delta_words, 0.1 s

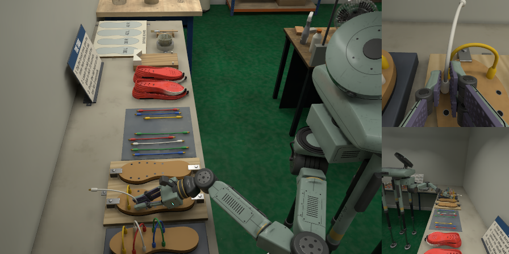R -146 958 687, -91 42 -7, -9 -2 100, 10. Base. Camera 1027, 2 66 75, 100 -3 0

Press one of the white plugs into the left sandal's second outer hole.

R down 9 near 1 tipaway 0 close 10 B500500500
